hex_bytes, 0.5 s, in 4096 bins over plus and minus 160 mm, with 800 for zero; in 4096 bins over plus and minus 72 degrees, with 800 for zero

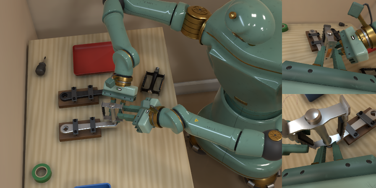R -122 1370 878, -21 72 -67, -96 -1 29, 19. L -89 1310 861, -84 38 39, 42 -1 91, 23. Camera 2216, -2 81 58, 100 2 0

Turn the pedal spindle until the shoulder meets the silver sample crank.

8197AA81A4C680FB43E738156CA8516747FF89AD01
